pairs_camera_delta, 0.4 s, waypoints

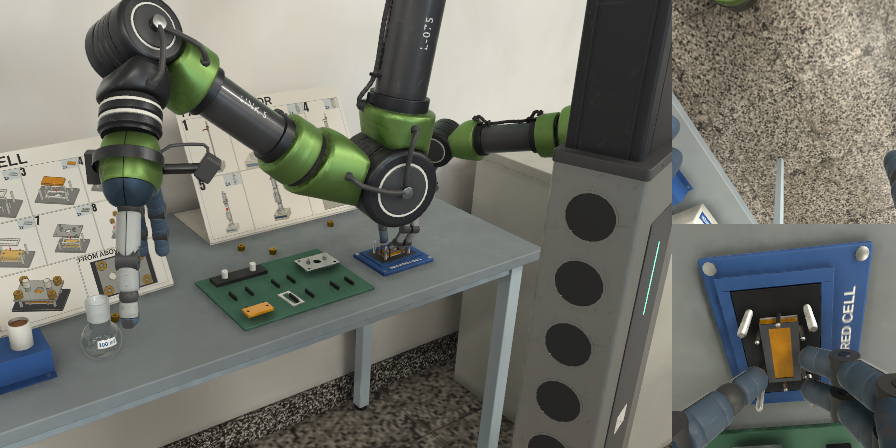R 111 32 1520, -21 94 28, 57 35 -75, 20, tips 0 -19 145, 12 18 146, -12 18 146. L -199 52 764, -3 92 40, 9 40 -91, 126, tips 0 75 145, 12 -74 147, -12 -74 147. Base. Camera 681, 2 -92 -40

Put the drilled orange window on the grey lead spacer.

R: position x=+11 y=-38 z=-7 rotation rx=+6.8 ry=+4.9 rz=-9.2 thumb thumb_x=+0 thumb_y=+0 thumb_z=+0 index index_x=+0 index_y=-1 index_z=+0 middle middle_x=+0 middle_y=-1 middle_z=+0 | L: position x=+0 y=+0 z=+0 | base forward=+0 left=+0 turn_left=+0.0
